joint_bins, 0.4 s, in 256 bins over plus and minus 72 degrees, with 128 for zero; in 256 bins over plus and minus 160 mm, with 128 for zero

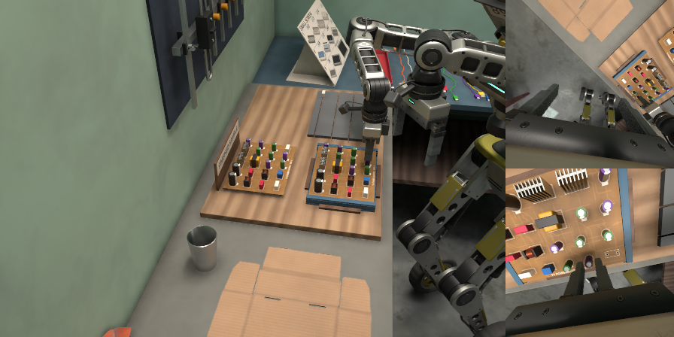R joints 99 35 -102 111 -85 81 -74, 397 -107 80, 0 0 -100, -53 -85 0, 20. L joints 134 27 -119 70 -52 99 -144, 490 191 326, 0 0 -100, 0 -100 0, 110. Torso joints 340. Base. Camera 1054 882 905, -23 -76 -60, -95 32 -3

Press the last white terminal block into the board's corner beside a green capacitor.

133 153 131 139 131 135 115 94 128 128 128 128 128 128 128 255 128 128 128 128
